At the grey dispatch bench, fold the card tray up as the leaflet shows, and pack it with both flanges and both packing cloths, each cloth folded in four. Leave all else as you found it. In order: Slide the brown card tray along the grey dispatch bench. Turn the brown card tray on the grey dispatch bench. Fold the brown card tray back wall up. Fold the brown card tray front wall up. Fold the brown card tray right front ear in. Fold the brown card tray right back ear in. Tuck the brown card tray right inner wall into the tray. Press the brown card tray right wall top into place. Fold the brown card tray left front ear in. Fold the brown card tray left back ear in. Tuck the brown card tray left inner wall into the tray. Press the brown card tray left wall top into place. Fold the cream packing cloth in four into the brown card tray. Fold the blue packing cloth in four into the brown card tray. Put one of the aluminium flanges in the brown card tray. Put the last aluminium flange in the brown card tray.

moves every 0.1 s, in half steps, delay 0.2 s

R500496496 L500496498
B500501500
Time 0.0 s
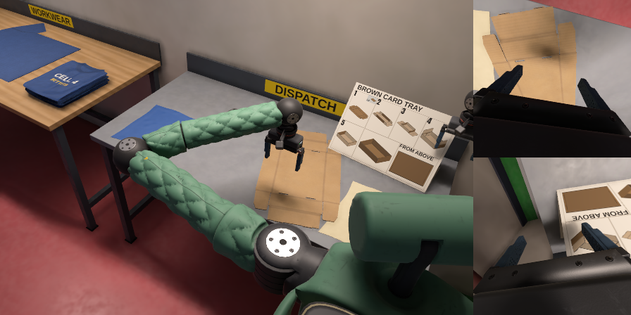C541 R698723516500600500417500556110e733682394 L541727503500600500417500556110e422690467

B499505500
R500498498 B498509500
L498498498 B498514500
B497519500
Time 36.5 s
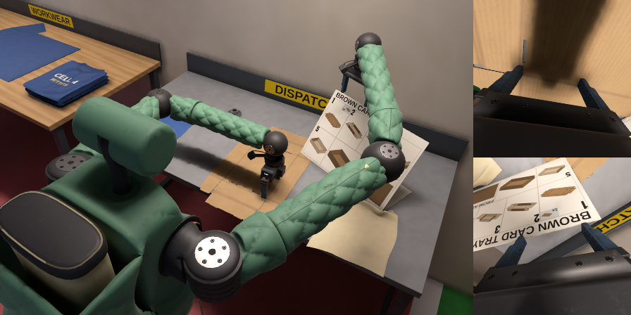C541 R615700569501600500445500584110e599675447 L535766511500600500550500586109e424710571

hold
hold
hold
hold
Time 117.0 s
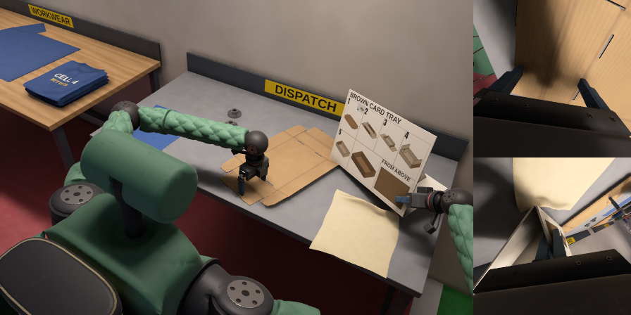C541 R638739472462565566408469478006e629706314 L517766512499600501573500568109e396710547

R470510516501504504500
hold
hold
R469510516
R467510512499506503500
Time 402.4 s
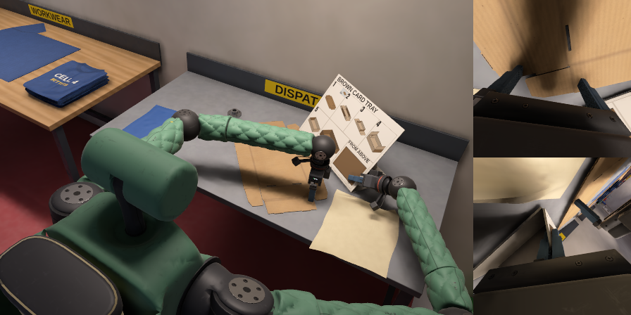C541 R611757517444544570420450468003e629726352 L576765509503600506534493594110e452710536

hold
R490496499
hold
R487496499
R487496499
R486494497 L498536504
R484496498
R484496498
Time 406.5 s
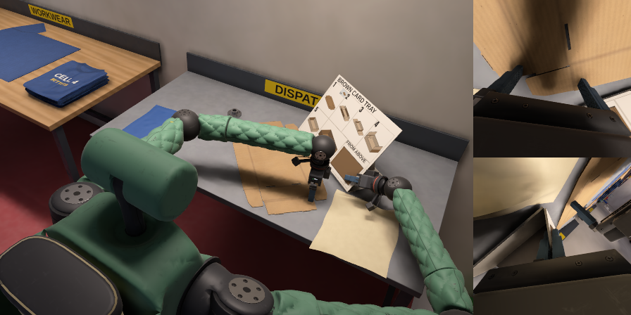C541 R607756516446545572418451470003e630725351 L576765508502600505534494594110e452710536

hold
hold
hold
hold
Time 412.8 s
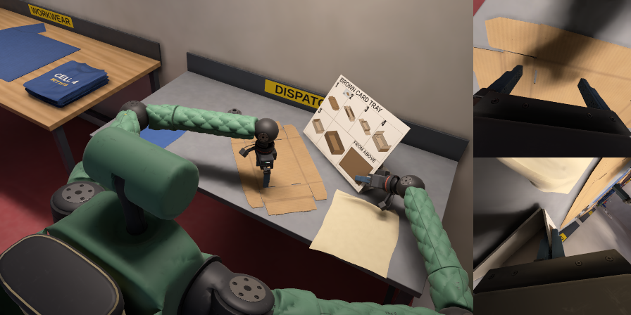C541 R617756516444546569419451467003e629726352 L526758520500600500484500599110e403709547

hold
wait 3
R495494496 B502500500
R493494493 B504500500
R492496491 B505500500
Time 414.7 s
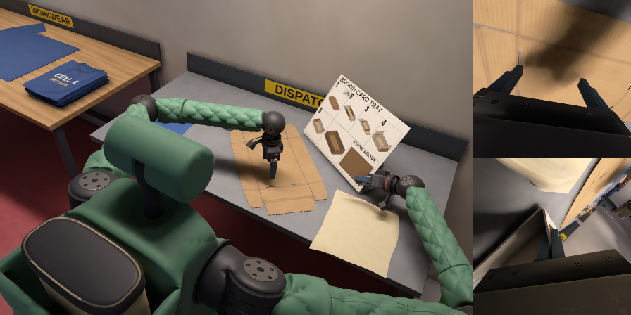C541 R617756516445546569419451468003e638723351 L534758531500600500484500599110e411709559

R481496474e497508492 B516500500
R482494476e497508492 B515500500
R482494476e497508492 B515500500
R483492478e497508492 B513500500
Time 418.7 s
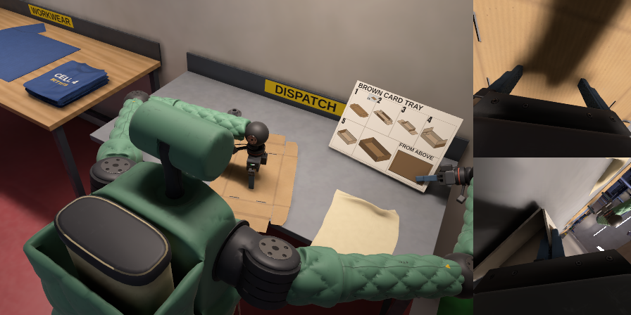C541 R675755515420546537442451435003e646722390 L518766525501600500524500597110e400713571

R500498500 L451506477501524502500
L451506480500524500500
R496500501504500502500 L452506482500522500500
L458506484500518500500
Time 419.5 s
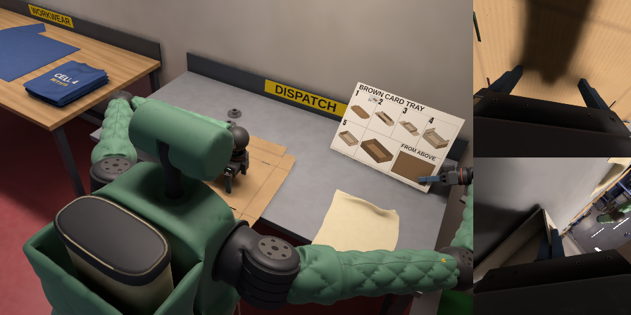C541 R677757515419546536443451434003e645722394 L501766517501600500551500586110e385712569

L495508496500502500500
hold
hold
R496496498
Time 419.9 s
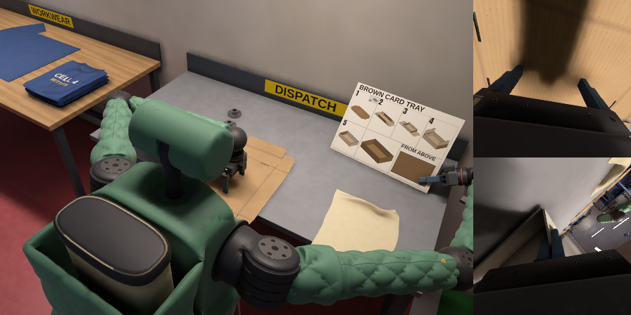C541 R677757515419546536443451434003e645722394 L499766517500600500553500585110e384712568

hold
R494498499
hold
R493498497
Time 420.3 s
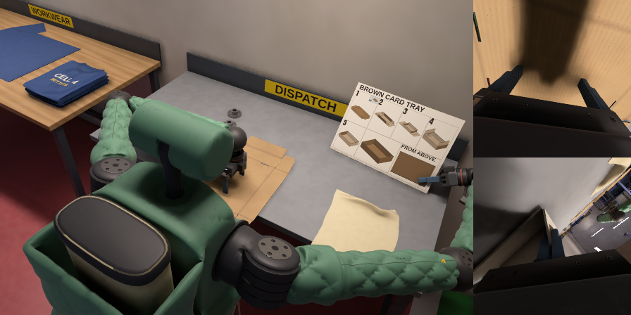C541 R677757515419546536443451434003e645723394 L499766517500600500553500585110e384712568

R493498497
hold
hold
hold
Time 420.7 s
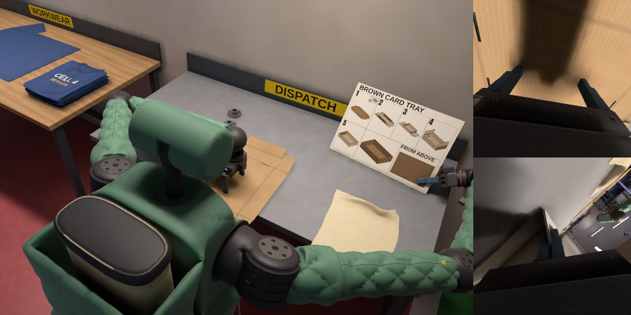C541 R677758515419545537443451434003e645723393 L499766517500600500553500585110e384712568

hold
hold
R497496499499500498525
hold
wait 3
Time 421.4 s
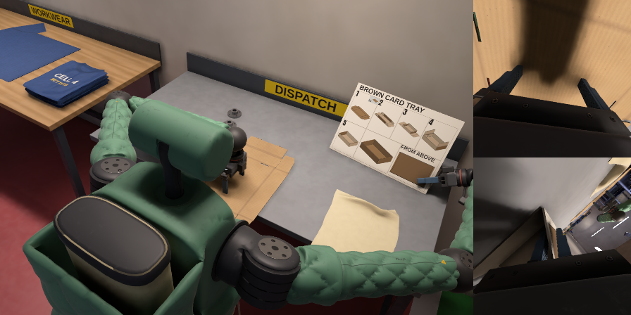C541 R677758515419546536443451434027e645723393 L499766517500600500553500585110e384712568

hold
R508494494
R521490491
R532484486
R538480484
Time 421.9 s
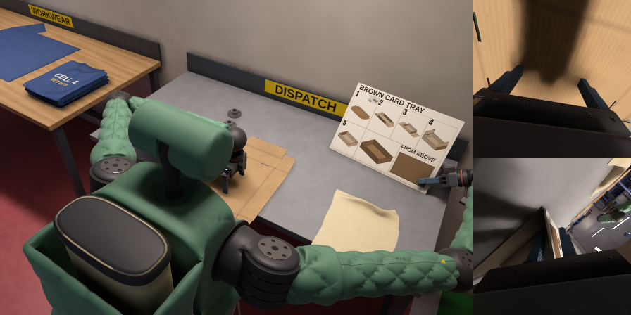C541 R678758514419546536443451434028e645723393 L499766517500600500553500585110e384712568

R537478483
R529478483
R523476484e497484538
R517474486e498480533
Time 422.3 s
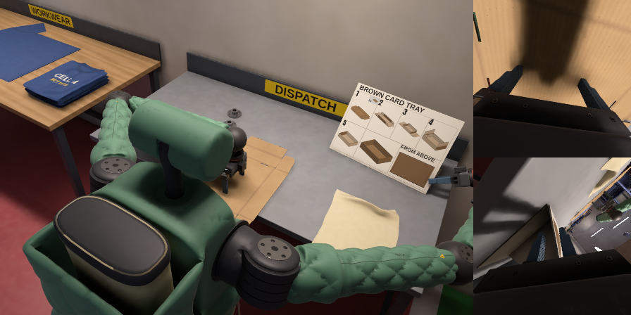C541 R686754511419546536443451434028e645721397 L499766517500600500553500585110e384712568

R506470484499498498500
R493470476499498498496
R477464455501498494500
R463462433503498493493
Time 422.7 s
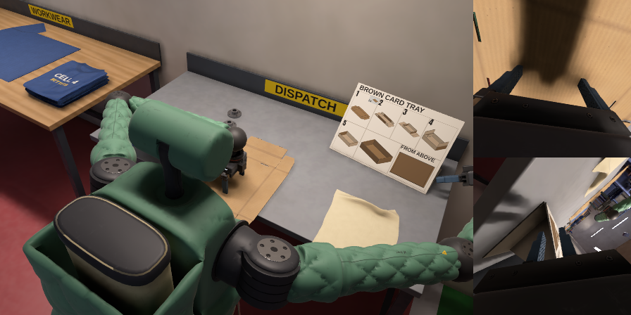C541 R690749508419546536443451434028e646717397 L499766517500600500553500585110e384712568

R454464420502498492500
R451472422502496492497e505492403
R452482431503496491500e503492418
R454492442503496491500e499494431
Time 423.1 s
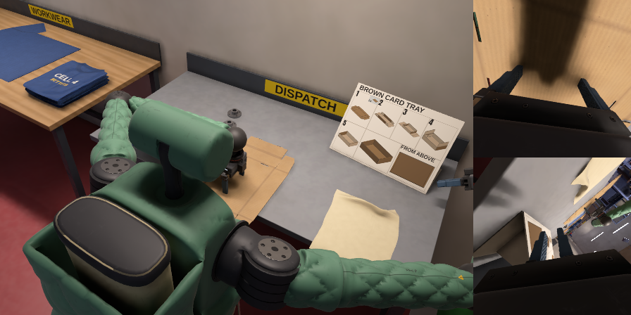C541 R682743494421550535442455432018e648716376 L499766517500600500553500585110e384712568

R455500451503496493500e497494442
R453500454503496493496
R448498458503496491500
R443498461502496489500
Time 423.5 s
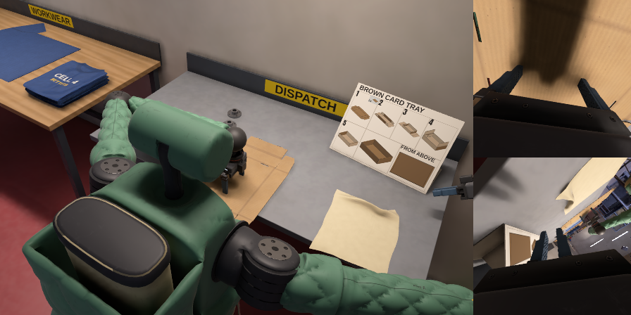C541 R673742482423554534441460430014e648713357 L499766517500600500553500585110e384712568

R438498465502494489500
R437498470503494491496
R432500473503496491500
R430502477503496491500
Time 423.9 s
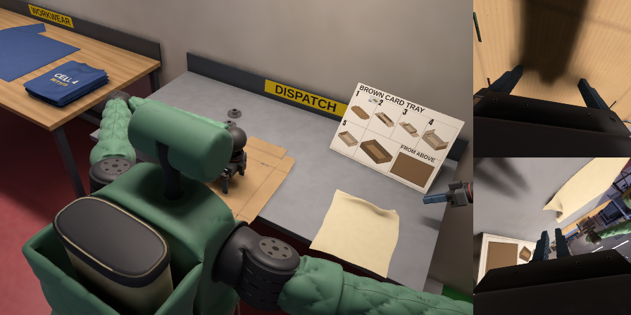C541 R660742474427560532440467427010e647710343 L499766517500600500553500585110e384712568

R423500482502494489500
R422500487502494489500e496486479
R418502489504496488500
R418502492505496489503
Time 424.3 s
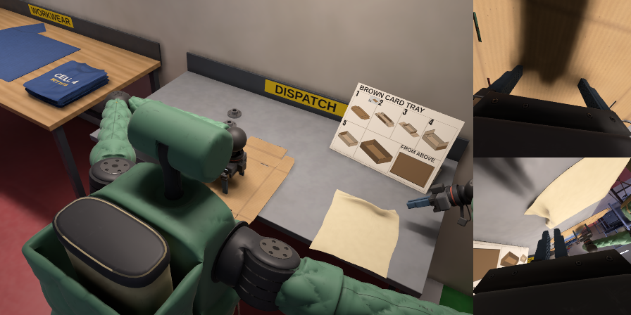C541 R645743470431565531441473424010e644708333 L499766517500600500553500585110e384712568

R413504496504494488503
R410506502504494488497
R403506507504494488500
R403506507504494488487
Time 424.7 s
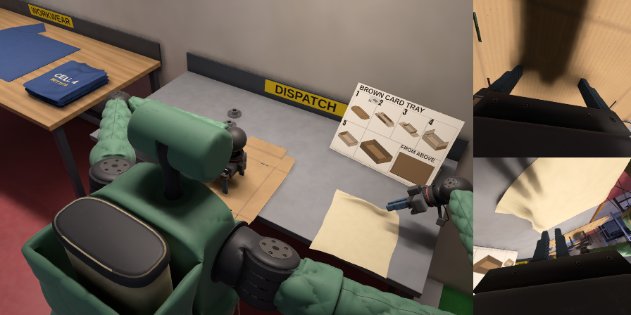C541 R627745469436570531441481421013e643705327 L499766517500600500553500585110e384712568

R400508512503494486500
R398510517503494486500
R395510522504494488500e512514543
R393510523506494487500 Le506498501
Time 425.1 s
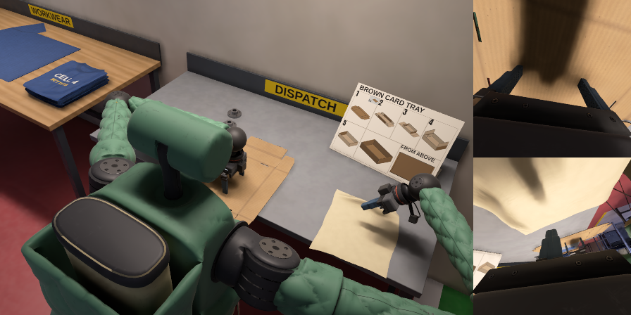C541 R606747471441575530443488419000e643706328 L499766517500600500553500585110e384712568

R400510526504494485500
R404510526504494488500
R422510523503496491500
R445506518502498492500
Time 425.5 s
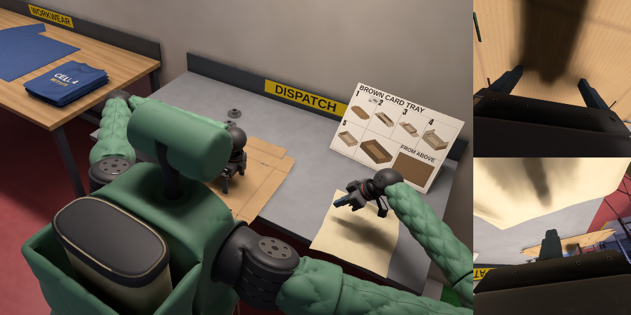C541 R584750476448580530446497416000e645708337 L499766517500600500553500585110e384711569

R468502509
hold
hold
hold
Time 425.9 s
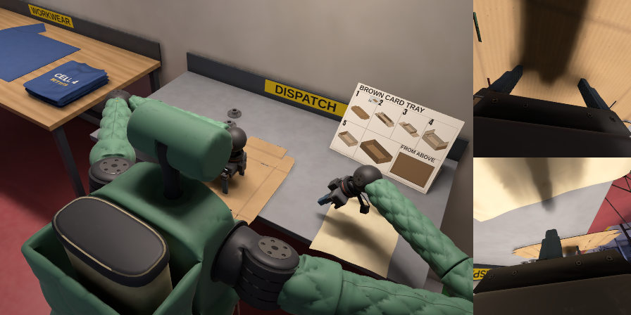C541 R575752480451582530447500415000e647712346 L499766517500600500553500585110e384711569

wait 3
R500500500
hold
R497498499
hold
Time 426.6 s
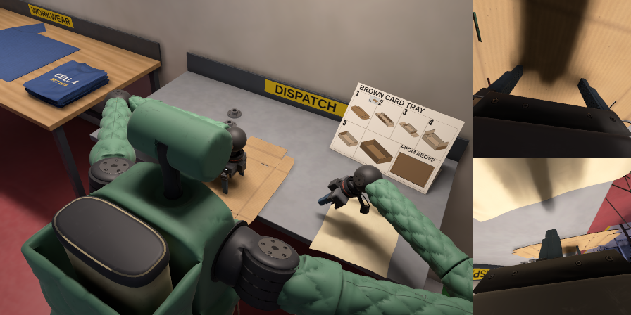C541 R575752480451582530447500415000e647712346 L499766517500600500553500585110e384711569

hold
L498506501
L500506500 B499501500
L503506501
L506508501 B498502500
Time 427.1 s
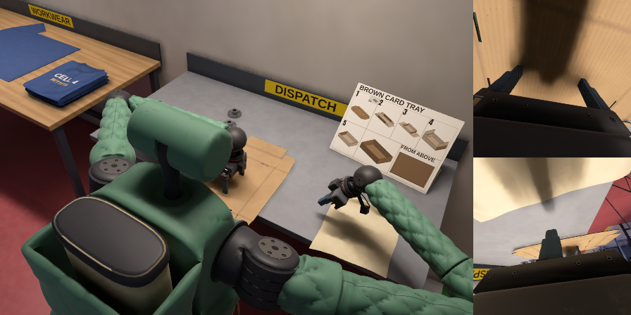C541 R575752479451582530447500415000e647712346 L499766517500600500553500585110e384711569

L508508502 B496504500
L511508502 B495505500
L511508502 B495505500
L512506504 B494505500
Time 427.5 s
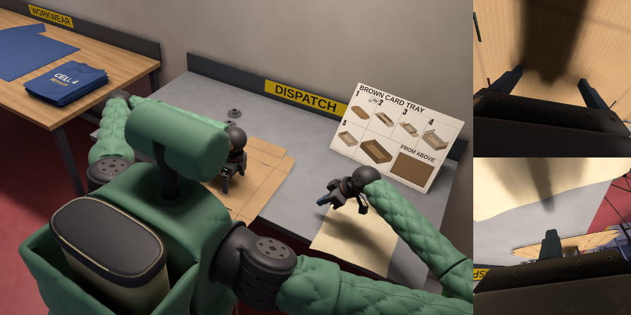C541 R573752479451582530447500415000e645712345 L499766517500600500553500585110e384711569

L515506504 B494506500
L518506502 B493507500
L519506504 B492508500
L522506504 B491509500
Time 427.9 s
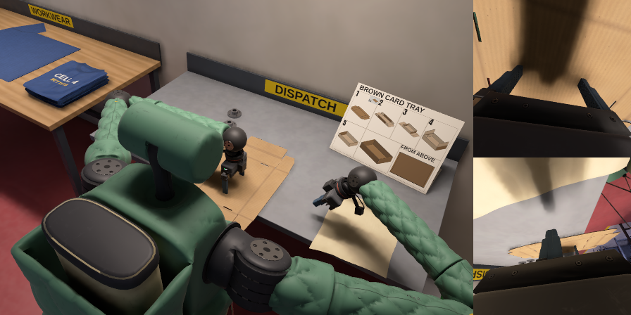C541 R570752478451582530447500415000e642712345 L499766517500600500553500585110e384711569

L523506506 B490509500
L525506505 B490509500
L525506505 B490510500
L528508506 B489511500
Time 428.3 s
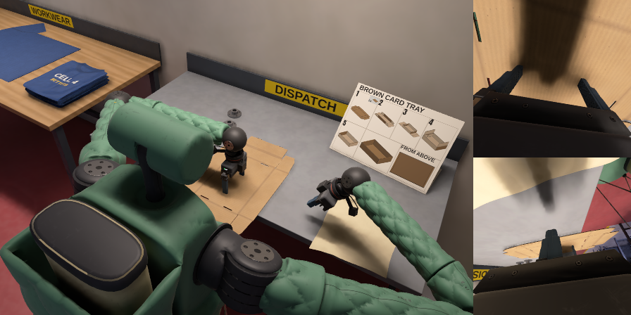C541 R564752477451582530447500415000e637712344 L499766517500600500553500585110e384712568

L528508506 B489511500
L529506507 B488511500
L531506506 B488511500
L531506506 B488512500
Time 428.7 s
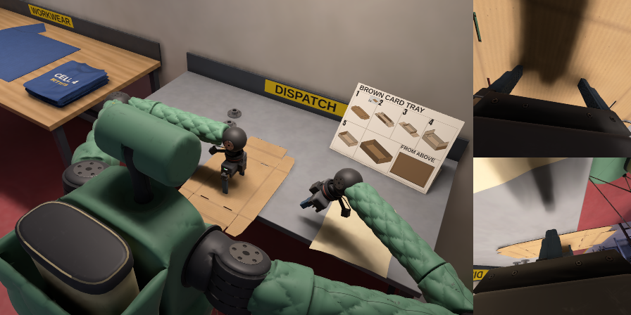C541 R558752476451582530447500415000e631712342 L499766517500600500553500585110e384712568

L532506505 B488512499
L531506506 B487512499
L533508507 B487512500
L532508505 B488512500
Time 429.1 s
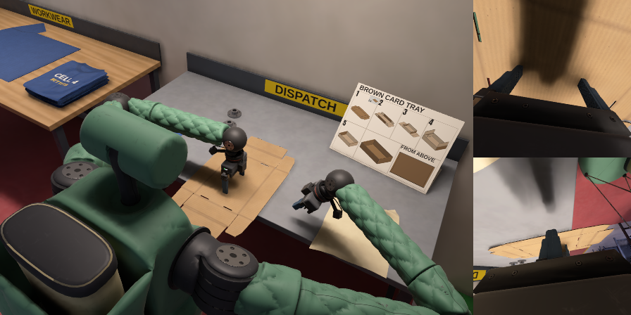C541 R551752474451582530447500415000e624712341 L499766517500600500553500585110e384713567

L531508506 B488512500
L532506505 B488512500
L529506504 B488511500
L531508506e533500499 B488511500
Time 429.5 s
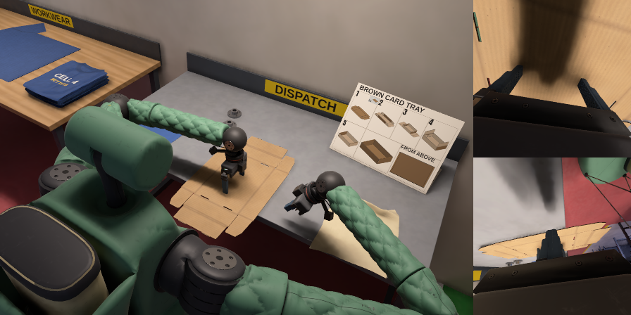C541 R544752473451582530447500415000e616712339 L499766517500600500553500585110e383713565

L529508504 B489511500
L528508503 B489511500
L527508504 B489510500
L524508503 B490510500
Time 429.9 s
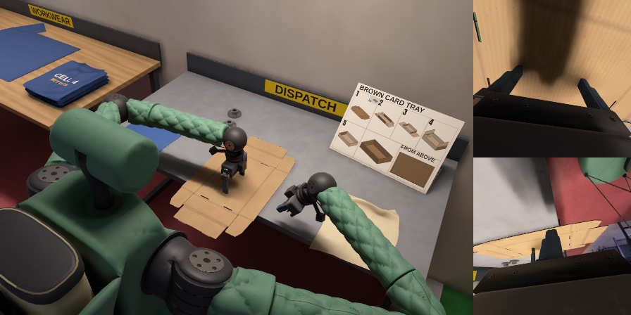C541 R537752471451582530447500415000e610712337 L499766517500600500553500585110e382712564

L523506502 B490509500
L521508503 B491508500
L518508502 B492508500
L518508502 B493508499
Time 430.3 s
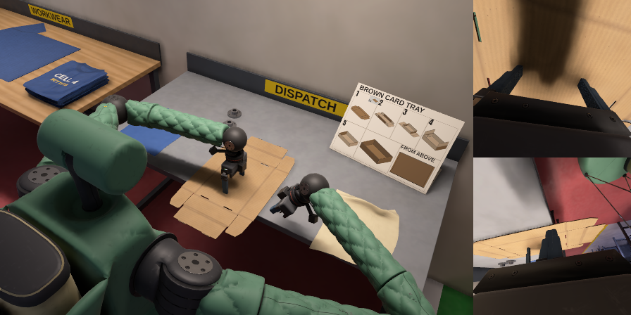C541 R531752470451582530447500415000e604712336 L499766517500600500553500585110e382712562

L516508502 B493507499
L514508500 B494505500
L512506499 B494505500
L512506499 B495504500
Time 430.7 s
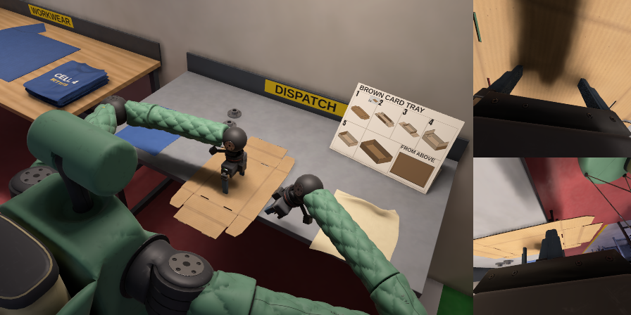C541 R527752469451582530447500415000e599712335 L499766516500600500553500585109e381712561

L508506497 B496504500
L505508497
L502508499 B498502500
hold
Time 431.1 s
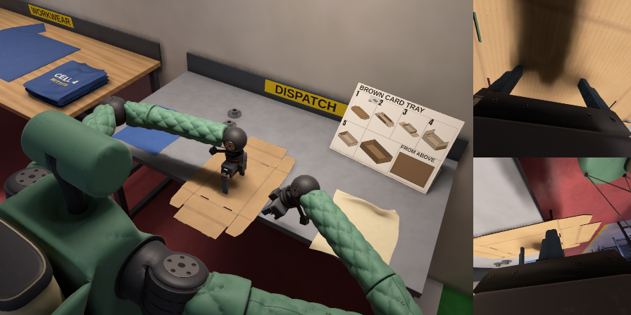C541 R524752468451582530447500415000e596712334 L499766516500600500554500584110e381712560

hold
hold
hold
R497520499 L497498499
R497546499 L497500499
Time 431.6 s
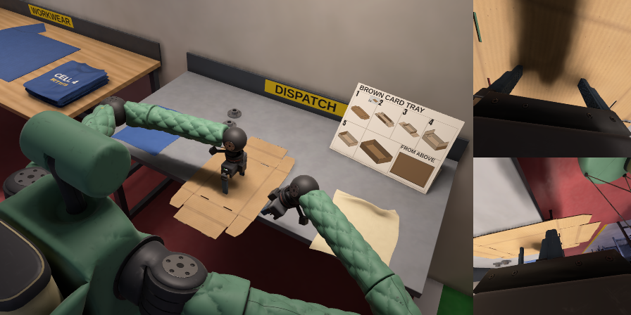C541 R524752468451582530447500415000e596712334 L499766516500600500554500584110e380712560

R496566501
R494570502 L497502499
R491566501 L497504499
R488550503
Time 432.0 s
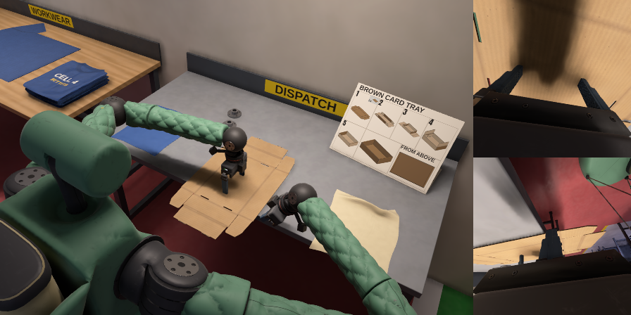C541 R524763468451582530447500415000e595716334 L499766516500600500554500584110e380712560

R486526507
R481506511
R474496515
R471494517e503510537
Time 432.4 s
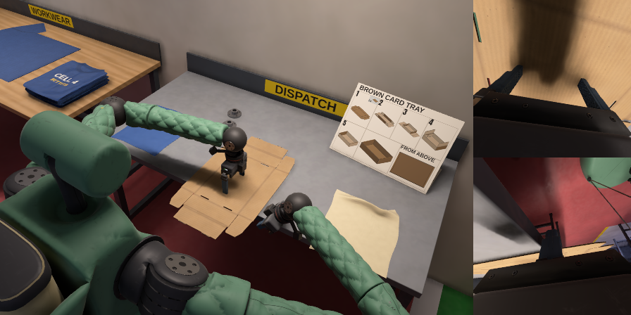C541 R521772469451582530447500415000e594720336 L499766516500600500554500584110e380713560

R477490513e503504529
R487482506
R492476503
R492470503
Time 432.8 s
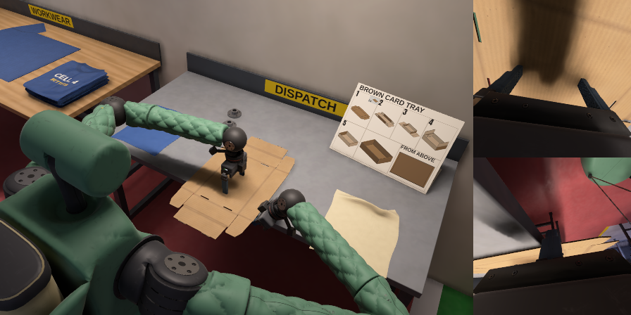C541 R517770472451582530447500415000e595721341 L499766516500600500554500584110e380712560

R491468504
R489468505
R487470506
R484472508 L499508498
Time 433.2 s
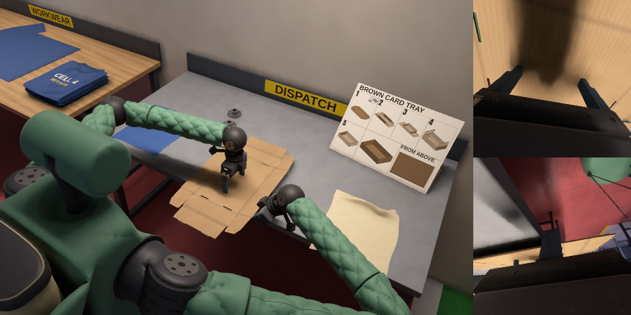C541 R516766473452582530447500415000e595720342 L499766517500600500554500584110e380712560

R482472509
R481472511
R481476511
R479478512
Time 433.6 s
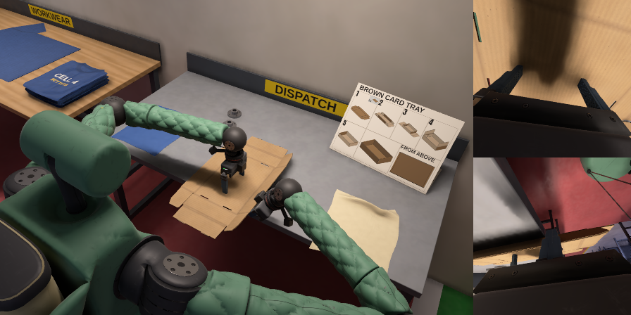C541 R513761474452582530447500415000e596720345 L499766517500600500554500584110e380712560

R477480513
R476482514
R473484513
R471488514
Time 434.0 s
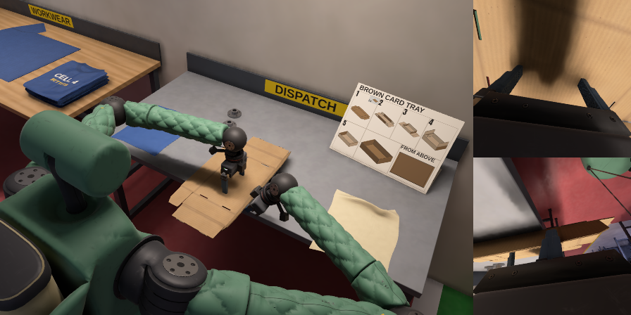C541 R510758477452582530447500415000e596720350 L499766517500600500554500584110e380712560

R472492516
R474496515e499506534
R475500512
R476502511
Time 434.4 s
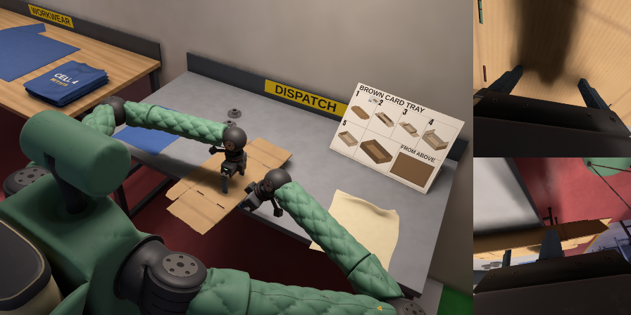C541 R505756480452582530447500415000e596721355 L499766517500600500554500584110e380712560

R481502511
R484502508
R489500505
hold
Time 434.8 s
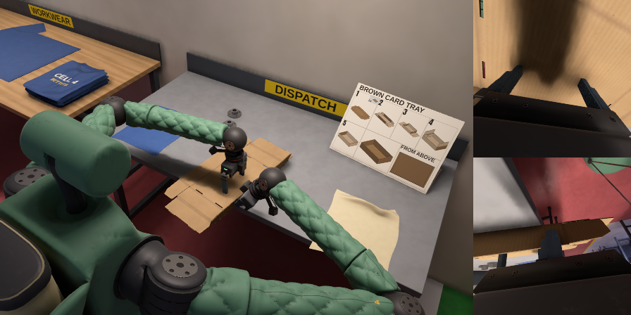C541 R502757482452582530447500415000e596722360 L499766517500600500554500584110e380712560

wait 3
L498508497
L498510497
L498514497
L498516497
R494494502501508502500
R494492502501518502500
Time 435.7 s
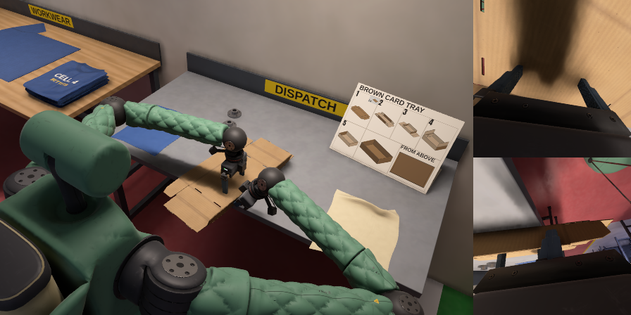C541 R501757482452582530447500415000e596723361 L499766517500600500554500584110e380712560

R492492503502522499500
R490492507500522500500
R485492510501514502500
R482494512
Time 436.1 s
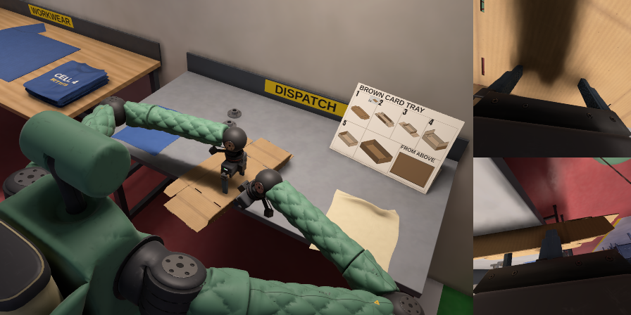C541 R500757482456582536437500422000e596723360 L499766517500600500554500584110e380713560

R480498513
R481498515
R481500515
R481502515
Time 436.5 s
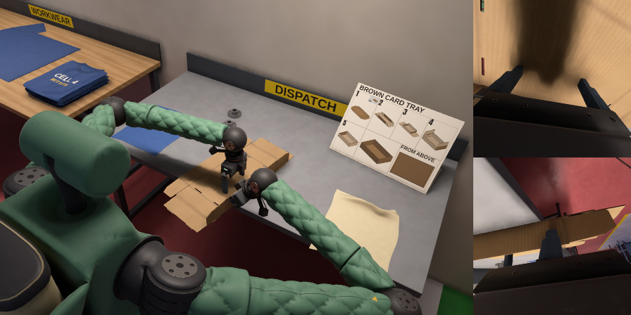C541 R498756485457582538434500425000e596724363 L499766517500600500554500584110e380713560

R483504514
R485506513
R485506510
R488506508
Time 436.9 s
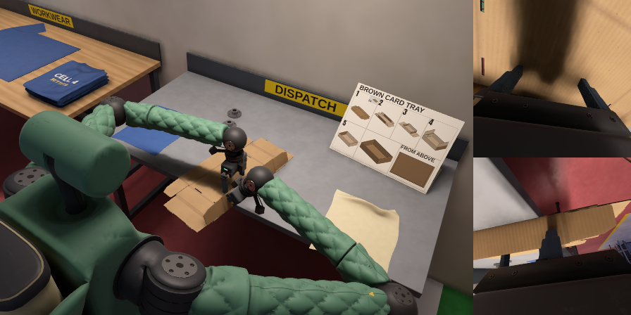C541 R495757487457582538434500425000e595725368 L499766517500600500554500584110e381713560

R491504504
hold
hold
hold
